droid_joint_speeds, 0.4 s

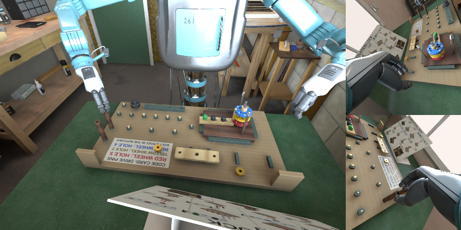R joints 70 72 -83 106 78 -35 0, 488 -312 932, 5 3 -100, 82 56 6, 28, tips 16 25 125, 23 68 125, 7 68 125. L joints 34 47 -13 99 73 -82 -31, 493 312 971, 0 0 -100, -64 77 0, 28, tips 15 -25 125, 24 -68 126, 6 -68 125. Torso joints 343. Base. Camera 925 5 1306, -74 -12 -66, -14 99 -3

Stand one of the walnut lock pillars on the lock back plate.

[-0.01, -0.08, -0.18, -0.12, -0.03, 0.19, -0.04, 0.71, 0.000, 0.000, 0.000, 0.000, 0.000, 0.000, 0.000, 0.000, 0.000, 0.00, 0.00, 0.00, 0.00, 0.00, 0.00, 0.00, 0.71, 0.000, 0.000, 0.000, 0.000, 0.000, 0.000, 0.000, 0.000, 0.000, 0.000, 0.000, 0.000, 0.000]
